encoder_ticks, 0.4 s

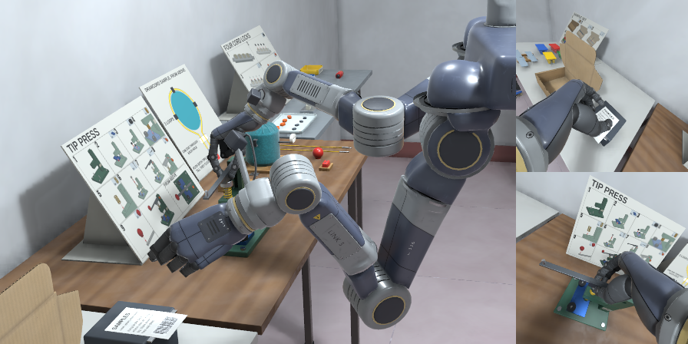R joints -54 84 83 87 -50 -71 -32, 603 -62 165, 4 25 -97, 100 1 4, 7, tips 15 34 124, 24 56 125, 7 57 125, -10 43 56, -22 42 51. L joints 14 27 30 120 12 -88 42, 491 412 210, 72 -33 -61, -42 -91 0, 19, tips 15 -23 125, 15 -71 125, 6 -44 74, -10 -40 66, -22 -39 60. Torso joints 534. Base. Camera -61 1361 714, 36 -87 -33, -93 -36 -6
1431,3001,2987,3040,1475,1241,1685,7,15,34,124,24,56,125,7,57,125,-10,43,56,-22,42,51,2208,2360,2388,3410,2185,1043,2521,19,15,-23,125,15,-71,125,6,-44,74,-10,-40,66,-22,-39,60,534,0,0,2048

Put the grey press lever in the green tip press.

1431,3001,2986,3040,1473,1242,1686,7,15,33,124,24,57,125,7,58,125,-10,43,56,-22,42,51,2208,2360,2388,3410,2185,1043,2521,19,15,-23,125,15,-70,125,6,-44,74,-10,-41,66,-21,-39,60,534,0,0,2048
